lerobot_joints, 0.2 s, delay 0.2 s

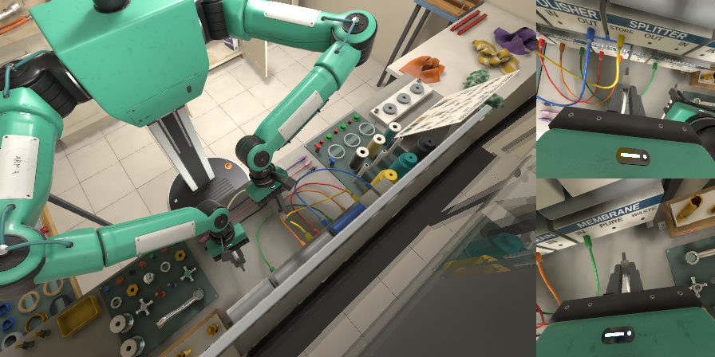R joints 93 24 -125 105 -132 62 -71, 609 -108 127, 50 -6 -87, -13 -99 0, 13. L joints 96 27 -108 113 -121 74 -86, 590 66 253, 48 1 -87, 1 -100 -1, 13. Torso joints 788. Base. Camera 756 -107 923, -35 28 -89, 63 78 0
{"right_j1.pos": 92.9, "right_j2.pos": 23.9, "right_j3.pos": -125.2, "right_j4.pos": 105.4, "right_j5.pos": -132.0, "right_j6.pos": 61.6, "right_j7.pos": -71.5, "right_grip.pos": 12, "left_j1.pos": 96.3, "left_j2.pos": 27.2, "left_j3.pos": -108.3, "left_j4.pos": 113.0, "left_j5.pos": -121.3, "left_j6.pos": 73.9, "left_j7.pos": -85.8, "left_grip.pos": 12, "t1.pos": 788.2, "forward.pos": 0.0, "left.pos": 0.0, "turn_left.pos": 0.0}

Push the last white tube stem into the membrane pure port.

{"right_j1.pos": 90.2, "right_j2.pos": 22.2, "right_j3.pos": -126.2, "right_j4.pos": 95.8, "right_j5.pos": -132.0, "right_j6.pos": 52.6, "right_j7.pos": -80.9, "right_grip.pos": 0, "left_j1.pos": 95.5, "left_j2.pos": 23.2, "left_j3.pos": -107.3, "left_j4.pos": 103.2, "left_j5.pos": -119.2, "left_j6.pos": 69.5, "left_j7.pos": -94.1, "left_grip.pos": 1, "t1.pos": 788.2, "forward.pos": 0.2, "left.pos": 0.0, "turn_left.pos": 0.0}
